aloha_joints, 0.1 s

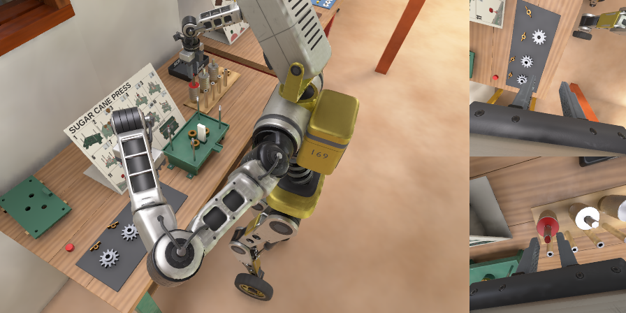R joints 103 44 -118 79 -76 74 36, 522 -292 169, 0 0 -100, -9 -100 0, 30. L joints 119 78 -99 123 -74 103 -44, 330 319 307, 0 0 -100, -100 1 0, 42. Torso joints 453. Base. Camera -20 646 975, 20 -58 -79, -92 -38 5
[2.075, 1.359, -1.723, 2.148, -1.296, 1.794, -0.769, 0.38, 1.805, 0.771, -2.059, 1.377, -1.333, 1.288, 0.624, 0.27, 0.453, 0.000, 0.000, 0.000]

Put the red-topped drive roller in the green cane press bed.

[2.075, 1.359, -1.723, 2.147, -1.296, 1.794, -0.770, 0.38, 1.767, 0.762, -2.064, 1.365, -1.348, 1.251, 0.626, 0.27, 0.453, 0.000, 0.000, 0.000]
